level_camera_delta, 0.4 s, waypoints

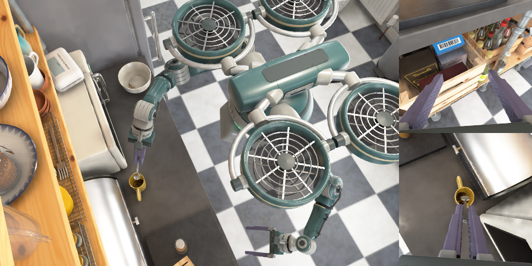R -209 1160 406, -19 89 -41, -97 -12 20, 9. L 204 1395 161, -78 61 14, 8 -13 99, 80. Camera 2260, 1 91 41, 100 -1 0

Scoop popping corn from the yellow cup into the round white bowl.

R500503498501499501491 L500500500
